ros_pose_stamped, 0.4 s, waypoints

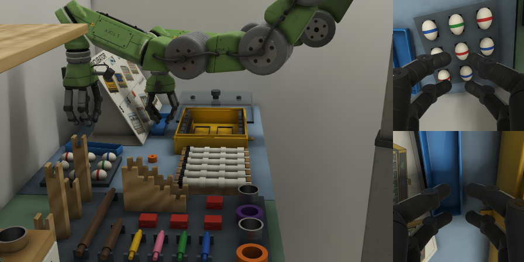R 616 -78 892, -2 -2 -100, -93 -38 3, 16, tips 18 -16 147, 18 16 147, -18 16 147, -18 -16 147. L 632 271 993, 0 0 -100, -21 98 0, 16, tips 18 16 147, 18 -16 146, -18 -16 146, -18 16 146. Base. Camera -149 1117 1363, 44 -83 -34, -88 -47 -2
right_pose: {position: {x: 0.6155, y: -0.0776, z: 0.8915}, orientation: {x: 0.830, y: -0.558, z: -0.004, w: 0.014}}
right_gripper: {position: 0.0156}
right_thumb: {thumb_x: 0.0184, thumb_y: -0.0158, thumb_z: 0.1468}
right_index: {index_x: 0.0184, index_y: 0.0158, index_z: 0.1466}
right_middle: {middle_x: -0.0184, middle_y: 0.0158, middle_z: 0.1466}
right_ring: {ring_x: -0.0184, ring_y: -0.0158, ring_z: 0.1466}
left_pose: {position: {x: 0.6315, y: 0.2715, z: 0.9925}, orientation: {x: 0.108, y: -0.994, z: 0.000, w: 0.002}}
left_gripper: {position: 0.0163}
left_thumb: {thumb_x: 0.0184, thumb_y: 0.0163, thumb_z: 0.1468}
left_index: {index_x: 0.0184, index_y: -0.0160, index_z: 0.1462}
left_middle: {middle_x: -0.0184, middle_y: -0.0156, middle_z: 0.1464}
left_ring: {ring_x: -0.0184, ring_y: 0.0159, ring_z: 0.1461}
base: {forward: 0.0000, left: 0.0000, turn_left: 0.000}

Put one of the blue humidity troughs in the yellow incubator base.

right_pose: {position: {x: 0.6333, y: -0.1283, z: 0.8908}, orientation: {x: 0.825, y: -0.566, z: 0.004, w: 0.003}}
right_gripper: {position: 0.0161}
right_index: {index_x: 0.0184, index_y: 0.0159, index_z: 0.1462}
right_middle: {middle_x: -0.0184, middle_y: 0.0159, middle_z: 0.1462}
right_ring: {ring_x: -0.0184, ring_y: -0.0159, ring_z: 0.1462}
left_pose: {position: {x: 0.6318, y: 0.2709, z: 0.9925}, orientation: {x: 0.108, y: -0.994, z: -0.001, w: 0.002}}
left_gripper: {position: 0.0161}
left_thumb: {thumb_x: 0.0184, thumb_y: 0.0162, thumb_z: 0.1468}
left_index: {index_x: 0.0184, index_y: -0.0163, index_z: 0.1463}
left_middle: {middle_x: -0.0184, middle_y: -0.0163, middle_z: 0.1463}
left_ring: {ring_x: -0.0184, ring_y: 0.0163, ring_z: 0.1462}
